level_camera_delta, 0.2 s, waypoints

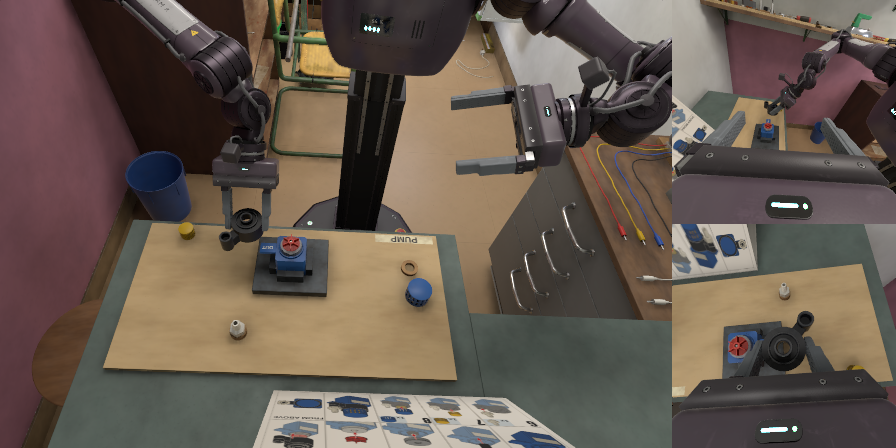R -130 638 455, -1 81 -58, -100 0 3, 57. L 200 390 446, -95 29 10, 8 -10 99, 110. Base. Camera 783, 5 81 58, 100 -6 0

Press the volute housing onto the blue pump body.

R526492493500524501491 L501500500 B500500500
